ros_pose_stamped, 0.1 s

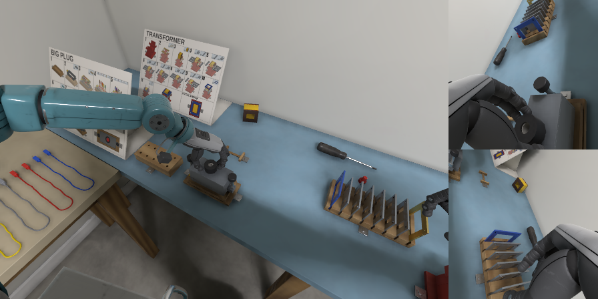R 380 -337 192, 1 0 -100, 87 50 1, 18, tips 15 24 124, 15 70 125, 7 43 74. L 462 155 103, -1 1 -100, -49 87 1, 41, tips 15 -19 125, 24 -74 125, 6 -75 126. Base. Head 15 48. Camera 121 20 577, 65 17 -74, 26 -97 0
right_pose: {position: {x: 0.3797, y: -0.3372, z: 0.1923}, orientation: {x: 0.501, y: 0.866, z: 0.003, w: 0.003}}
right_gripper: {position: 0.0180}
right_thumb: {thumb_x: 0.0150, thumb_y: 0.0237, thumb_z: 0.1244}
right_index: {index_x: 0.0152, index_y: 0.0702, index_z: 0.1254}
right_middle: {middle_x: 0.0066, middle_y: 0.0432, middle_z: 0.0740}
left_pose: {position: {x: 0.4618, y: 0.1552, z: 0.1029}, orientation: {x: 0.256, y: -0.967, z: -0.006, w: 0.002}}
left_gripper: {position: 0.0408}
left_thumb: {thumb_x: 0.0155, thumb_y: -0.0189, thumb_z: 0.1245}
left_index: {index_x: 0.0236, index_y: -0.0745, index_z: 0.1254}
left_middle: {middle_x: 0.0063, middle_y: -0.0750, middle_z: 0.1258}
base: {forward: 0.0000, left: 0.0000, turn_left: 0.000}
head: {pan: 0.263, tilt: 0.838}

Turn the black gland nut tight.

right_pose: {position: {x: 0.3797, y: -0.3371, z: 0.1923}, orientation: {x: 0.501, y: 0.866, z: 0.003, w: 0.003}}
right_gripper: {position: 0.0183}
right_thumb: {thumb_x: 0.0152, thumb_y: 0.0242, thumb_z: 0.1245}
right_index: {index_x: 0.0152, index_y: 0.0694, index_z: 0.1254}
right_middle: {middle_x: 0.0066, middle_y: 0.0432, middle_z: 0.0737}
left_pose: {position: {x: 0.4609, y: 0.1538, z: 0.1028}, orientation: {x: 0.408, y: -0.913, z: -0.005, w: 0.003}}
left_gripper: {position: 0.0413}
left_thumb: {thumb_x: 0.0153, thumb_y: -0.0189, thumb_z: 0.1245}
left_index: {index_x: 0.0235, index_y: -0.0744, index_z: 0.1254}
left_middle: {middle_x: 0.0063, middle_y: -0.0748, middle_z: 0.1258}
base: {forward: -0.0001, left: 0.0000, turn_left: 0.000}
